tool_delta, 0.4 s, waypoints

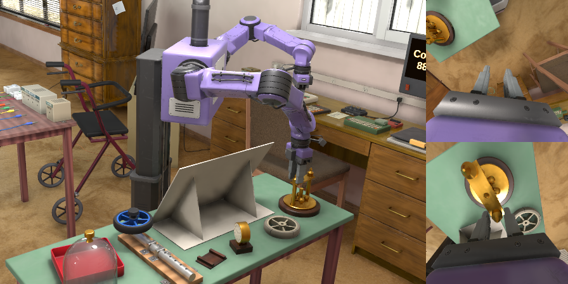R 345 749 1669, 1 100 -2, 47 -2 -88, 32. L 385 564 2016, 1 100 1, -5 -1 100, 32. Base. Camera 884, 2 35 94, 100 -6 0

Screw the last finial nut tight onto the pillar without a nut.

R499500503500500500480 L500500500 B500500500
